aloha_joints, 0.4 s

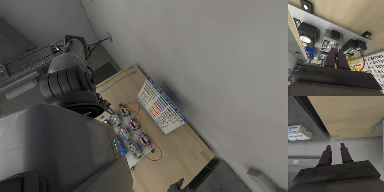R joints -49 22 -5 130 7 -38 4, 299 -276 216, 68 1 -73, -18 97 -16, 31. L joints 0 73 -113 100 39 5 22, -1 330 88, 29 -49 -82, 87 49 2, 13. Torso joints 737. Base. Head 68 69. Camera 181 52 964, 14 34 -93, 93 -37 0
[-0.007, 1.266, -1.967, 1.745, 0.687, 0.094, 0.376, 0.14, -0.857, 0.392, -0.089, 2.268, 0.121, -0.656, 0.073, 0.33, 0.737, 0.000, 0.000, 0.000, 1.186, 1.201]

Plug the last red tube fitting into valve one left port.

[-0.013, 1.236, -1.959, 1.706, 0.688, 0.095, 0.390, 0.00, -0.858, 0.393, -0.087, 2.270, 0.120, -0.656, 0.075, 0.33, 0.737, 0.000, 0.000, 0.000, 1.185, 1.201]
